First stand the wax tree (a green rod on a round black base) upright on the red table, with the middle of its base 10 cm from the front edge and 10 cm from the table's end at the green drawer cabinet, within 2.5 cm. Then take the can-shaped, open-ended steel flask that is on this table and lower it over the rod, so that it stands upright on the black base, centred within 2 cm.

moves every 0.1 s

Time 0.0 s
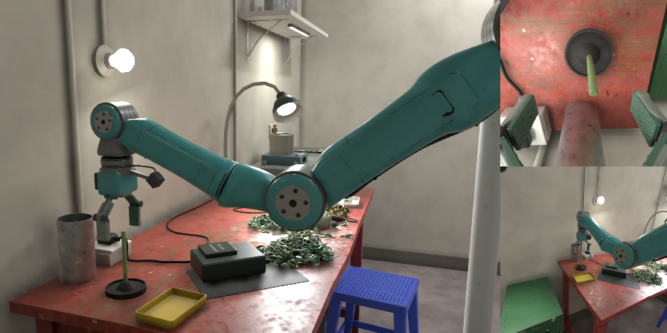C509 R431572473500600500466500406096

R501499500
R501498500499502501500
R501496500498506504500
R501495499495512505500
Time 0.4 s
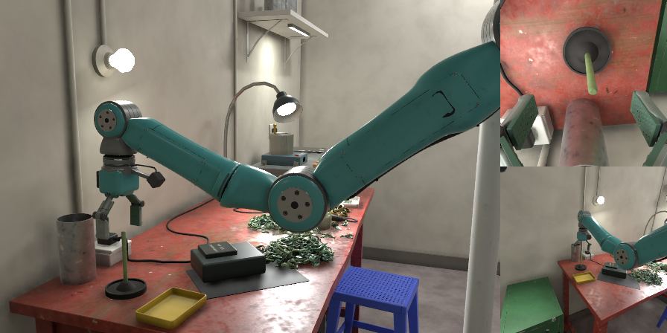C509 R431572473497600498460497408096

R501494499491518505500
R500493499488522505500
R501491499486525506500
R502491500485526506500
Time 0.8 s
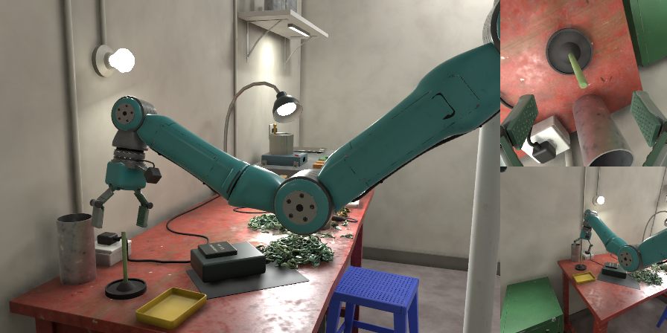C509 R431569473485597482432477430096

R502491500484525505490
R502492500482525503500
R503491501481525502483
R504492501480524502500
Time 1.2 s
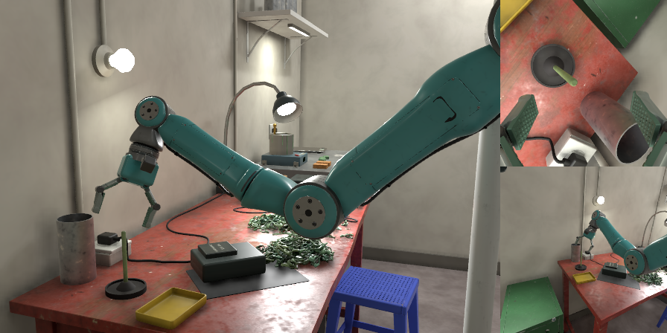C509 R432565473471589465414460470095

R505493501480523501476
R506494501479522499500
R506495501478522498488
R506495502477521497500
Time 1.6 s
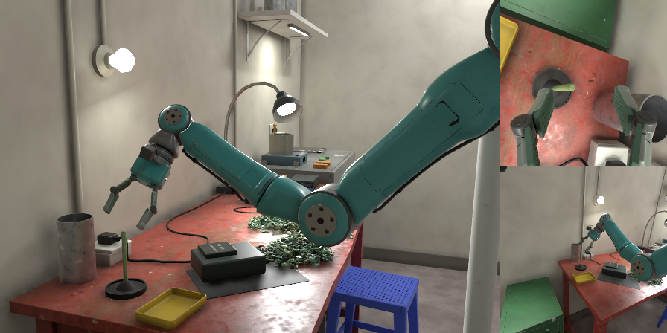C509 R434563474458576451410459515065

R507496502476519497493
R507497502475518496500
R507499502475517495494
R507499502476515494500
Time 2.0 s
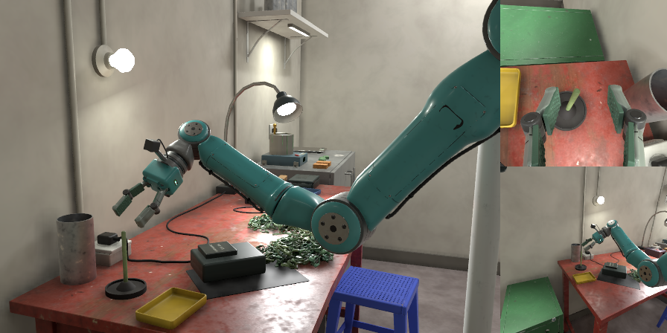C509 R437563475447558438417479551052

R507499502477513494500
R505499501481510496500
R504499501487506497500
R503499500493503498500
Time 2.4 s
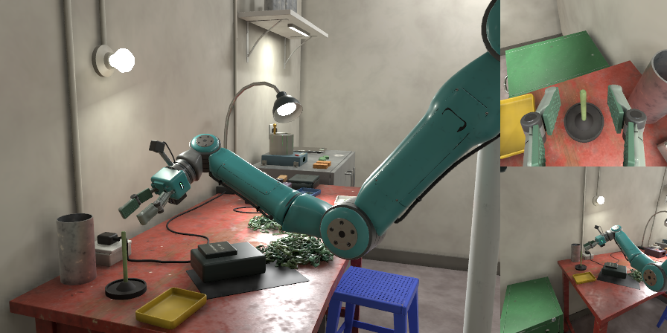C509 R439563476442546432424499565053

R501498500498501499497
hold
hold
R501499499
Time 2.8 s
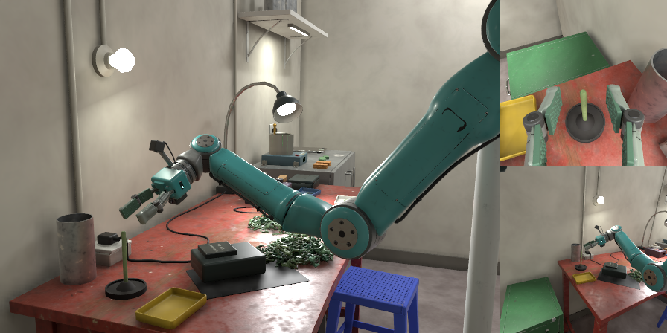C509 R439563476442546432424500565049

hold
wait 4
R501497499
hold
hold
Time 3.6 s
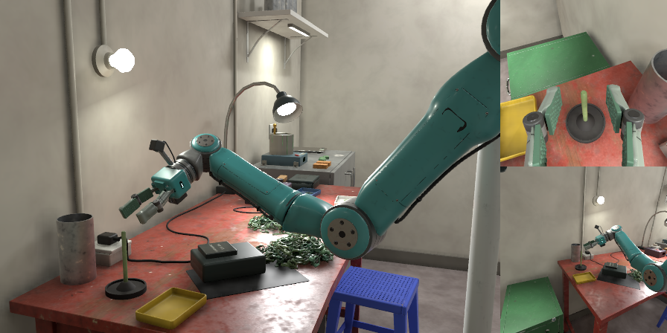C509 R439562475442546432424500565049

R501500499
R499505497
R497511494
R494519490
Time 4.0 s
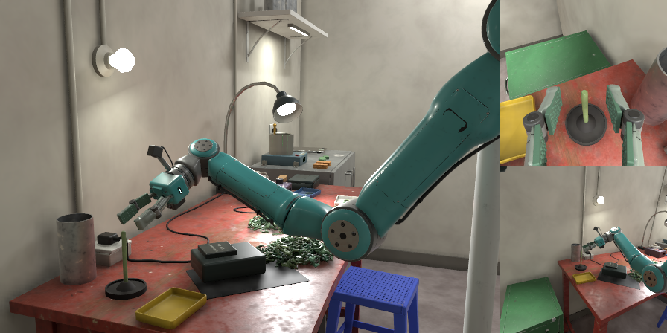C509 R438566474442546432424500565049

R491525488500501500487
R491525488
R493522489500500500480
R495516492
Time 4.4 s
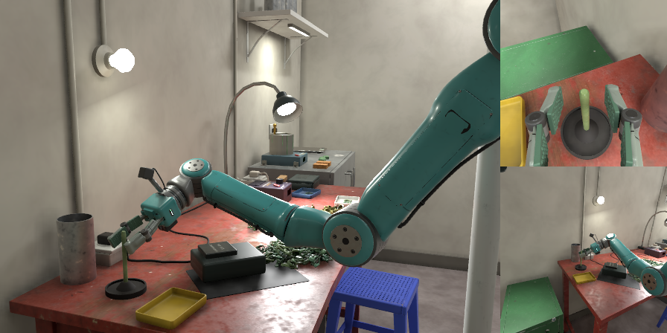C509 R434577469442546432424500565040

R496511495
hold
R500500499
R501498499500500501478
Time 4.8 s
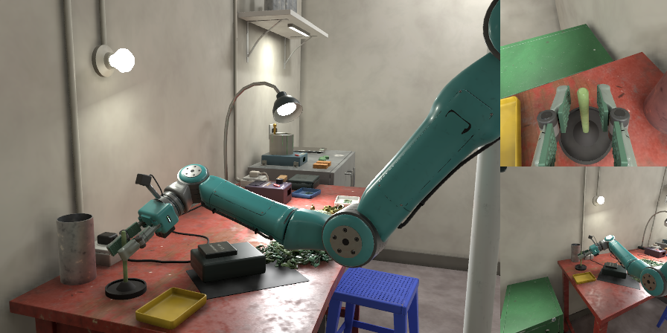C509 R433580468442545432424500565027

hold
hold
hold
R501498500
R501492500500500500497
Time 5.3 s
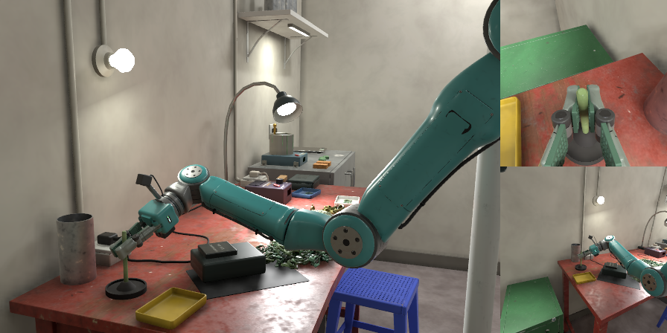C509 R433580468442545432424500565007

R501485500
R503476499
R505471498
R506474497
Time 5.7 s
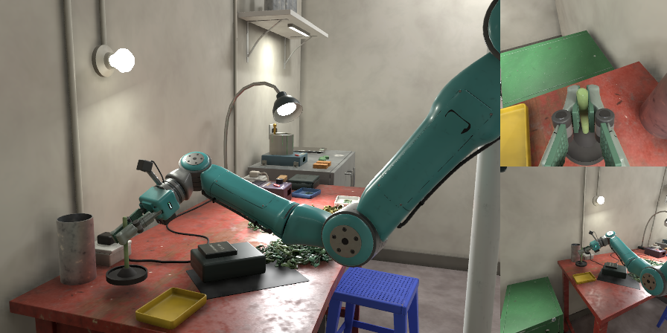C509 R434570467442545432424500565007

R506482497
R504490498
hold
hold
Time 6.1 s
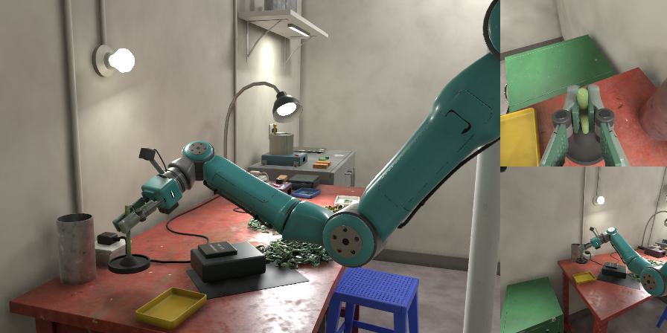C509 R435566467442545432424500565007

hold
R507496497
R516492493500501500500
R527489488
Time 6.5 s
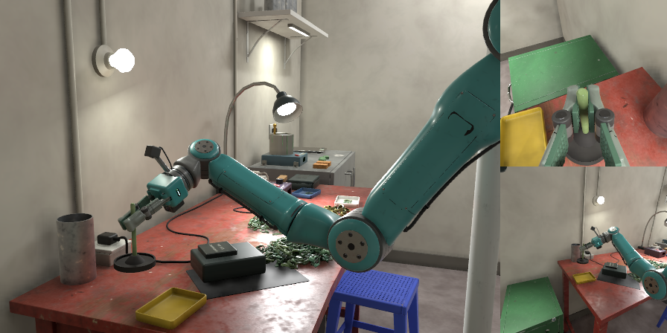C509 R440564465441545433425500566007

R536488484500501500500
R543489481500502500500
R546492479500502500500
R547495479499501500500
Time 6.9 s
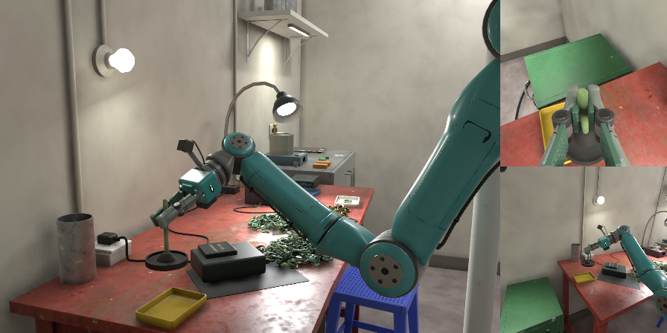C509 R459560456439546435427500568007

R548497479499501500500
R548498478500501500500
R548499478500501500500
R548499479499502500500
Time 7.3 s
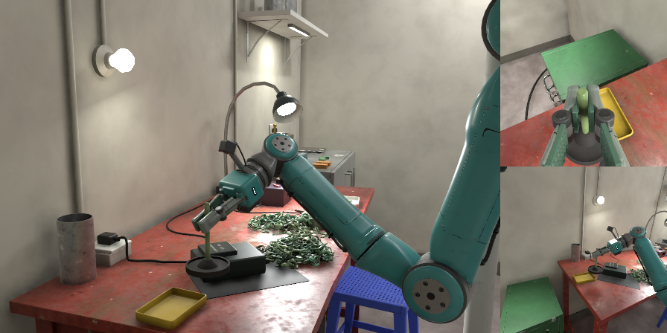C509 R480560447437546437429500571007

R547500479
R546505479500501500500
R544512480500501500500
R534525484499501500500
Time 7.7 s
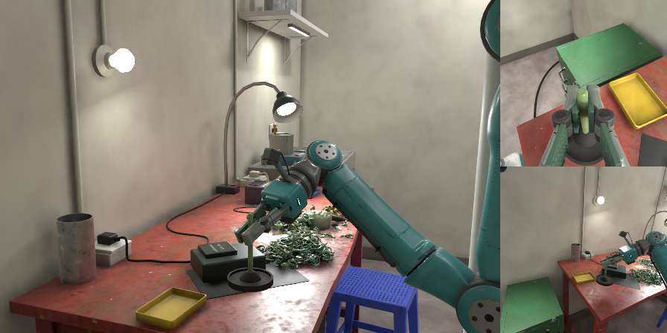C509 R499564439435545439431500572007

R523536490
R512534495500500500500
R505526498
R501517500
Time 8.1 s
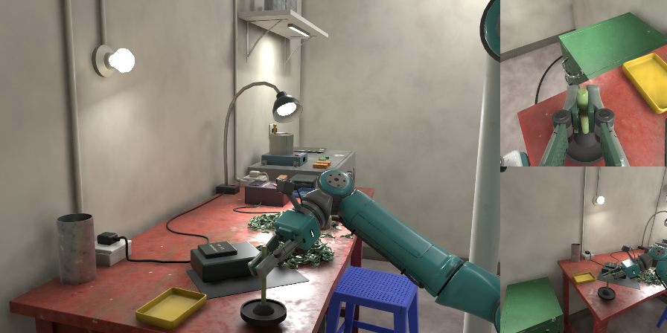C509 R503578437435545439431500573007

R501511500500500500540
R501505500500500500540
R501500500500500500540
R501499500501500500540
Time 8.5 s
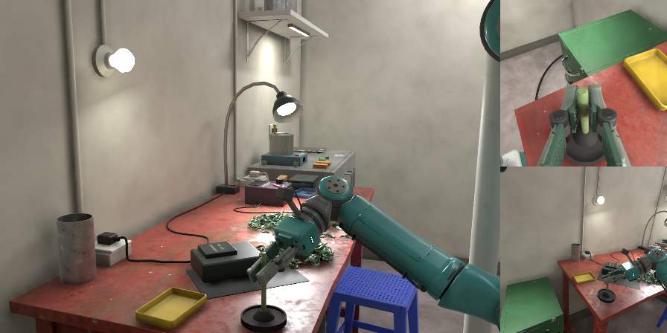C509 R503580437435545439431500573018

R501499500501500500540
R501499499500500500539
hold
hold
